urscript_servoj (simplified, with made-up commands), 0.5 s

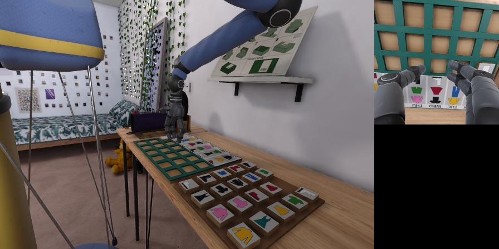R joints 77 28 -114 119 -68 -25 99, 509 -71 817, 1 1 -100, 17 99 1, 51, tips 0 -38 176, 15 36 178, -15 36 178. Torso joints 851. Camera -17 -719 1083, 66 71 -23, 74 -68 4
servoj([1.3424, 0.4882, -1.9897, 2.0822, -1.1923, -0.4416, 1.7194])
rq_move(169)
set_thumb([0.000, -0.038, 0.176])
set_index([0.015, 0.036, 0.178])
set_middle([-0.015, 0.036, 0.178])
set_torso([0.851])

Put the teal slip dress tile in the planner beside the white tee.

servoj([1.3534, 0.7289, -2.0547, 2.1909, -1.1251, -0.4969, 1.5565])
rq_move(168)
